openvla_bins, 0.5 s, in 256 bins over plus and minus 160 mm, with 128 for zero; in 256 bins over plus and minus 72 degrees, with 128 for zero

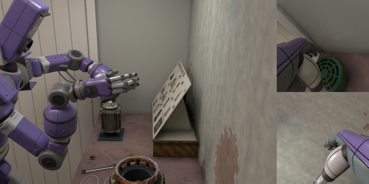R -48 -59 897, 79 -37 49, 58 19 -79, 96, tips 15 -12 123, 21 106 124, 4 106 125, -13 107 122. L -169 116 1662, 0 94 35, 63 27 -73, 96, tips 15 18 120, 21 -111 121, 4 -112 122, -12 -112 118. Base. Camera 747, 0 -94 -35

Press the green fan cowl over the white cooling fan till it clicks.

128 128 128 128 128 128 255 128 128 128 128 128 128 128 128 128 128 128 128 128 148 135 128 128 128 255 128 128 128 128 128 128 128 128 128 128 128 128 128 128 128
